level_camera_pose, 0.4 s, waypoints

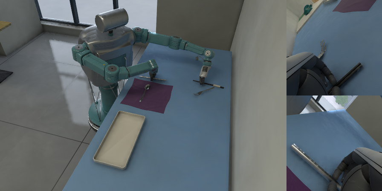R 75 1062 1416, 0 100 0, 25 0 97, 0, tips 18 35 105, 19 55 107, 6 43 72. L 442 1062 1364, 6 100 -2, 35 0 94, 1, tips 18 -34 106, 19 -56 108, 7 -44 72. Base. Camera 1060, 0 66 76, 100 0 0
R519766604500600500525500597000t500500500i500500500m500500500 L611765591506600498535500594001t500500500i500500500m500500500 B500500500

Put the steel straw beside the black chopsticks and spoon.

R519760604500600501524499597000t501507497i501494497m500500495 L611760591506600498535500594000t500492496i501506497m500500495
